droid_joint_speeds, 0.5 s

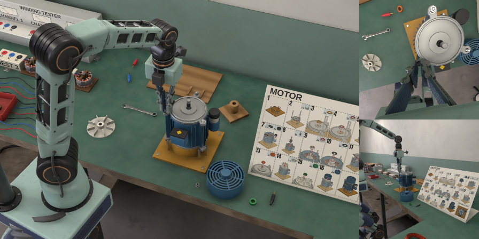R joints 53 6 39 114 -4 61 -20, 400 -112 207, 0 0 -100, 12 -99 0, 9. Torso joints 296. Camera -557 -752 1358, 58 36 -73, 51 -86 -2

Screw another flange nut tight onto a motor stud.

[-0.21, -0.01, -0.23, 0.00, 0.03, 0.00, 2.20, 1.00, 0.000]
